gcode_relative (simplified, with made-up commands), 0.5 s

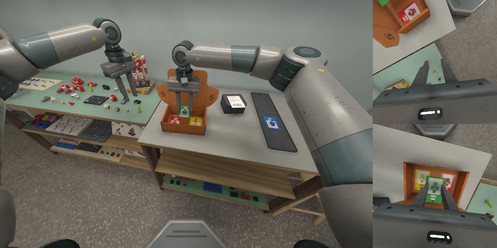R 622 10 104, 0 0 -100, 13 99 0, 41. L 667 275 160, 0 0 -100, -86 50 0, 40. Base. Head 0 45. Camera 138 1 499, 70 0 -71, 0 -100 0

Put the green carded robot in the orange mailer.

T1 G91 G1 X-2.0 Y1.6 Z-30.0 A0.0 B0.0 C0.0 S38.6
